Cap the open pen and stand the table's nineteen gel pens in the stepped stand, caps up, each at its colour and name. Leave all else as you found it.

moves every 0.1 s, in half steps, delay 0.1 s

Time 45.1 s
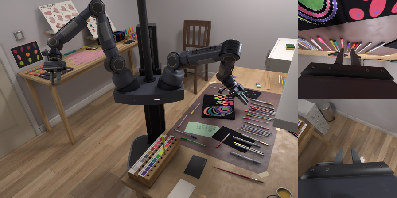C531 R359625511498580440400500505024e418543584 L638698536558571460557500582020e592597507

hold
hold
L498498499501500498500
hold
hold
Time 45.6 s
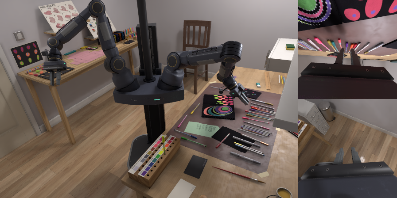C531 R358625511497580440400500505024e418543584 L639698536558571460557500582020e593599508

hold
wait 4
L505512494497500501496
L512524490
L514532491
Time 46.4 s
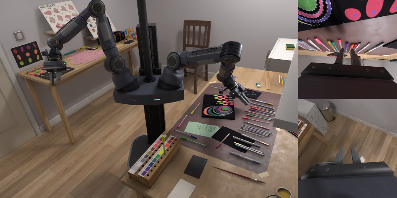C531 R358625511497580440400500505024e418543584 L639699536558571460557500582020e594600508

L510532494
L506528497
L503522499
L507512495
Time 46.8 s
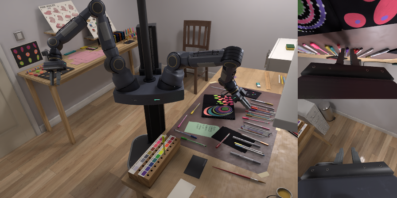C531 R358625511497580440400500505024e418543584 L641705534558571459557501582016e595606507

L512502490
L517498489
L517498489
L516498490
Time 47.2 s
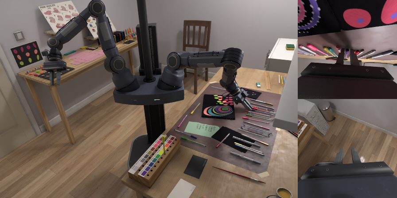C531 R358625511497580440400500505024e418543584 L643707533558570459557500582016e595607507

L514498491
L505500498
L496502503
L494500503500500500484
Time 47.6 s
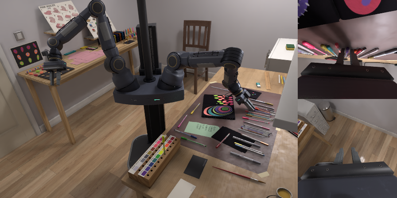C531 R358625511497580440400500505024e418543584 L647707530558570459557500582016e595607506

hold
hold
hold
hold
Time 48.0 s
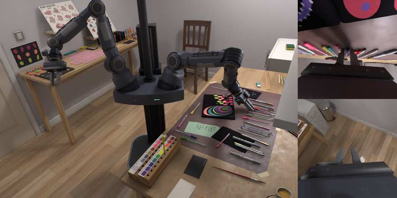C531 R358625511497580440400500505024e418543584 L646708531558571459557500582016e595607506

hold
L499498502
L499490502
L499478502
L499462502
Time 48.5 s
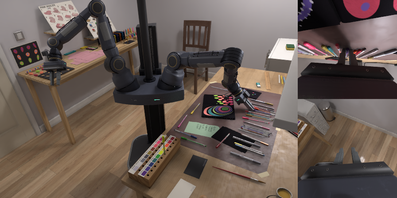C531 R358625511497580440400500505024e418543584 L646707531558571460557500582010e595607506

L499452502
L499464502
hold
hold
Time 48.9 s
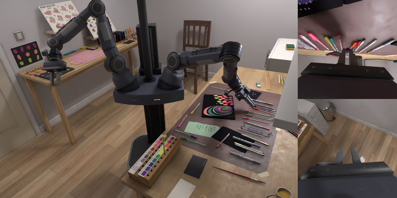C531 R358625511497580440400500505024e418543584 L646699531558571460557500582010e593599507

L500500500
hold
L496496498
L483476489500498504500
L465454475500494509500
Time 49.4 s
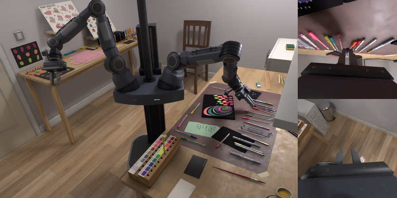C531 R358625511497580440400500505024e418543584 L646699531558571459557500582010e592599507

L449432460501492512500
L439424453502490514500
L432424449501488516500
L426428446500488518500
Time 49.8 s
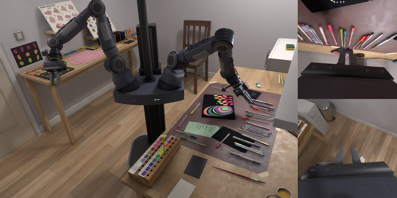C531 R358625511497580440400500505024e418543584 L636687523554575463552504585010e579579507

L424434443500490518500
L422440442500490518500
L417448439499488520500
L414456435498488521500
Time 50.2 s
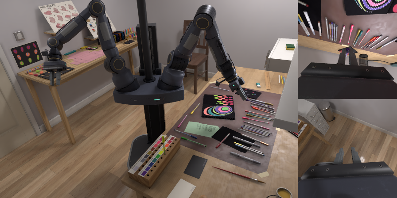C531 R358625511497580440400500505024e418543584 L623674513548581467545510589010e560555522

L411464434500490522500
L408470430501490525500
L406476429500490527500
L406482429498490526500
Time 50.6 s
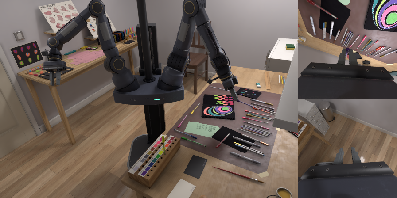C531 R358625511497580440400500505024e418543584 L602665497536588470534517592010e553545541

L404488428499490529500
L403490427499490529500e499504484
L404492428500488531500e495504475
L403492427499490533500e497508467
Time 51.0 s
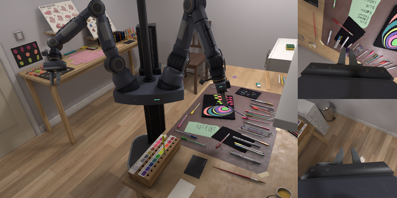C531 R358625511497580440400500505024e418543584 L582662482521594472522523595010e553545543

L403492427500490536500
L404492428499490538500
L406492429499488538500
L408492430498488539500
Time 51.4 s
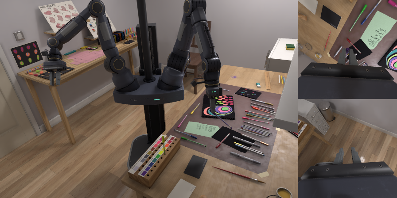C531 R358625511497580440400500505024e418543584 L562660467499596473508527596010e553547535

L411492434498490539500
L412494434499490540500
L415494434499490540500
L417494435500490538500
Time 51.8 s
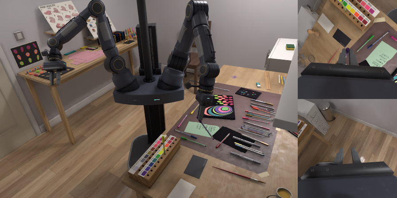C531 R358625511498580440400500505024e418543584 L545659454478593471495528596010e554551526

L419492438500490538500e502530452
L420492441500490538500e503534450
L422494442499488540500e508538450
L422496442499490540500
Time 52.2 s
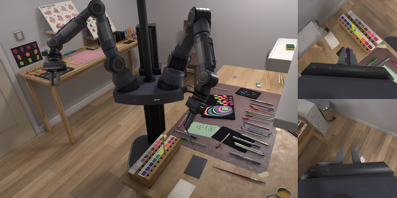C531 R358625511498580440400500505024e418543584 L524658439452582470479523595010e554557515

L424500443500490538500
L424502443502490539500
L427508444502490539500
L429512445501490537500
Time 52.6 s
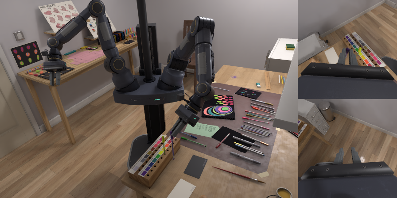C531 R358625511498580440400500505024e418543584 L507657426433566466467514593010e556567504

L432516449502490535500
L442518456502492530500
L460516468501494521500
L473512479499496511500
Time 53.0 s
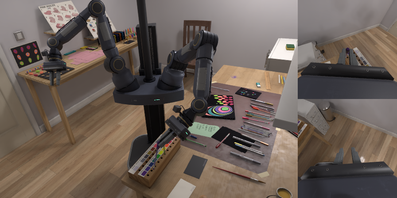C531 R358625511498580440400500505024e418543584 L493660415420548463459502591010e558581493

L485508490500498504500
L491506495
hold
hold
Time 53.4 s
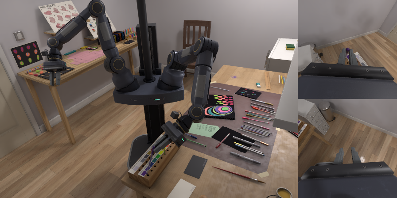C531 R358625511498580440400500505024e419543584 L489662412418544462457500590010e557586490

hold
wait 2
L503500504
hold
L501498503
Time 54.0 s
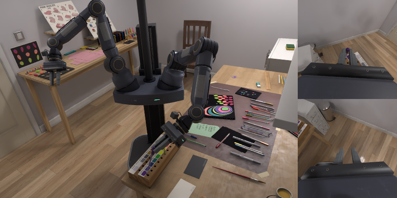C531 R358625511498580440400500505024e418543584 L489662412419544462457500590010e557586490

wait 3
L505504503499500502500
L508510502
L510512503
L507506504
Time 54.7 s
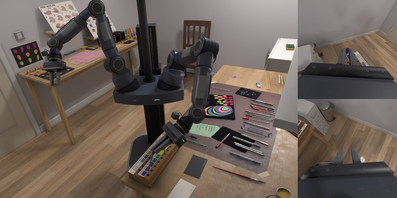C531 R358625511498580440400500505024e418543584 L489663412418543462457500590010e558587490

L503504504501500498500
L497504501502500496500
L492502498504500493500
L490500497506500489500
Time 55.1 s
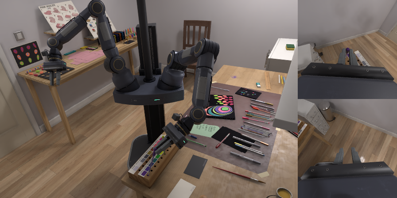C531 R358625511498580440400500505024e418543584 L490665412419544462457500590010e558587490

L488498496506500488500
L488498496506500489500
L488500496506500488500
L487500495506500485500
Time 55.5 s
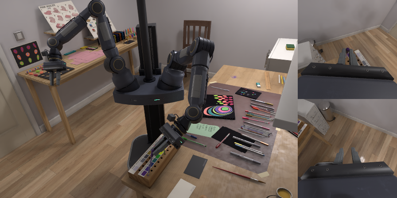C531 R358625511497580440400500505024e418543584 L487665411422551464457499590010e552585489

L485500494506500483500
L483502494508500484500
L480508492509500482500
L478514491508500480500
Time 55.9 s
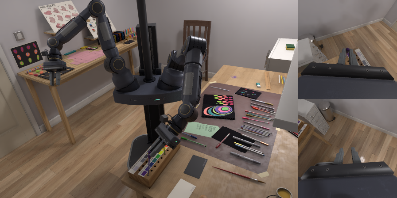C531 R358625511497580440400500505024e419543584 L484666409428561467458499591010e543582489

L483518494506500483500
L490518497506500489500
L498512499
L499506502
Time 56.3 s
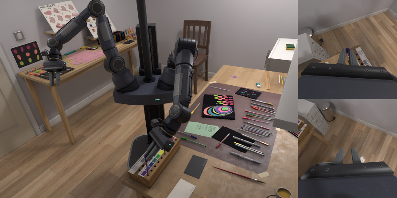C531 R358625511498580440400500505024e419543584 L481669407436571470458499591010e533583488

L502500501
hold
hold
L501500503498500499510
hold
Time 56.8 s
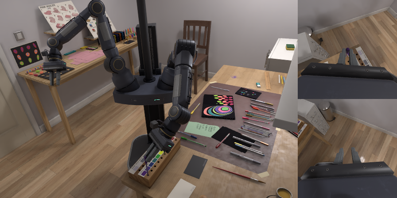C531 R358625511498580440400500505024e419543584 L480670407436571471458499591010e533584487

hold
hold
L502498501
hold
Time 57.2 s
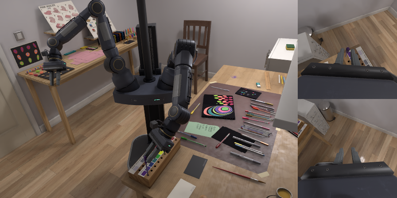C531 R358625511498580440400500505024e418543584 L480670407436571470458500591020e533584487

L512488506
L534470517502498501500e514470516
L559454530506494501500e522450532
L576446544514488498500e525440542
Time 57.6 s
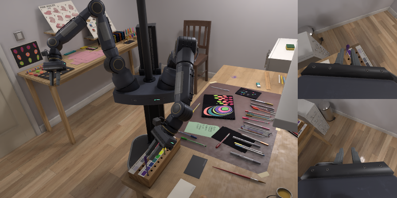C531 R358625511498580440400500505024e418542584 L485667409437571470457499590020e534581489

L583454557521482498500
L586466569524480497500
L586484578526480498500
L582500585526480498500
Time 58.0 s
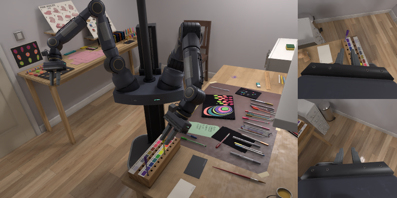C531 R358625511498580440400500505024e418543584 L502658421441576473445487583020e540568499

L580508589527478496500
L578510590527478496500e516466542
L578512588527480496500e514472539
L579512590526480498500e517476536
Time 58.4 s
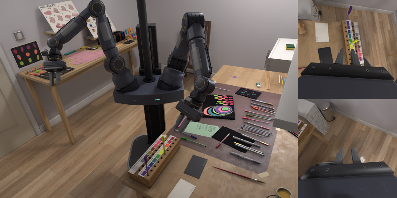C531 R358625511498580440400500505024e418543584 L516660437446581478434476571020e546560509

L580512589526478498500
L581512591527478496500
L578512590525480495500
L575512590524480497500
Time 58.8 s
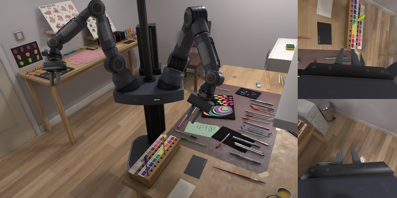C531 R358625511498580440400500505024e418543584 L535662458451586487423464552020e550555517

L575512590526480498500
L575510590527480496500
L576510593527478496500e512492520
L571510593524478497500e511494514
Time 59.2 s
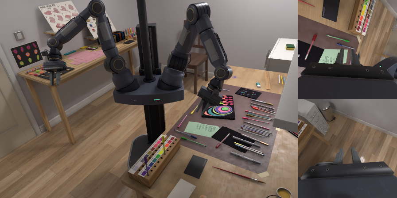C531 R358625511498580440400500505024e418543584 L551665477455589496415458533020e554552523

L570512595524480497500e513498514
L571512598526480498500
L568510596526480498500
L567510597527480496500
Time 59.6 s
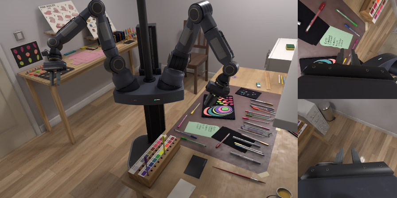C531 R358625511498580440400500505024e418543584 L565667497456590505411456511020e557552526

L562510597525480495500
L563510600524478497500
L561510599524480497500e521518481
L562512602526480498500e523524473
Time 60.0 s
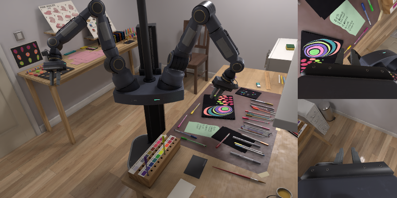C531 R358625511498580440400500505024e418543584 L577669514457589512410457493020e562553527

L559512600526480498500e528528472
L559510603525480495500e536532474
L558510602525480495500
L558510602524480497500
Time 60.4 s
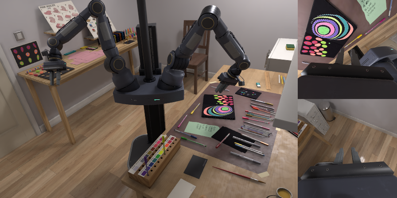C531 R358625511497580440400500505024e418543584 L590672535456587522412462472020e568559522

L556512601524480497500
L556514601524480497500
L554520600524480497500
L553526597524480497500e566576489
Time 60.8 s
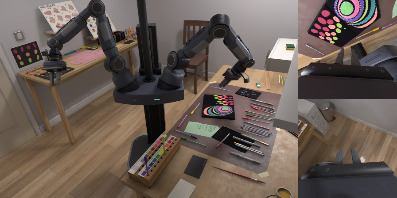C531 R358625511498580440400500505024e418542584 L601674557453583530417471453020e580569518

L552532595524482497500e568584495
L553538593524480497500e571590507
L552544590524480497500e570592518
L552552587525480495500e567598528
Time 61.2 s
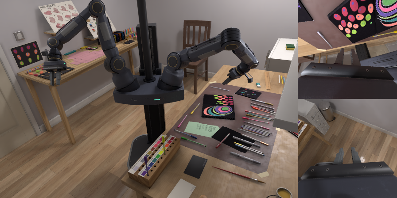C531 R358625511498580440400500505024e418543584 L613681577450578537425482437020e594586518

L551556580522482496500e559600533
L546556569521482495500
L539550559518486496500
L530540542513492497500
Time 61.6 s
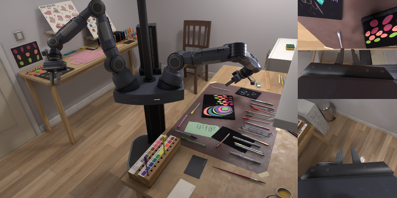C531 R359625511498580440400500505024e418542584 L623692593445572542435495425020e607607525

L518524525505496498500
L508512511
hold
L500498500
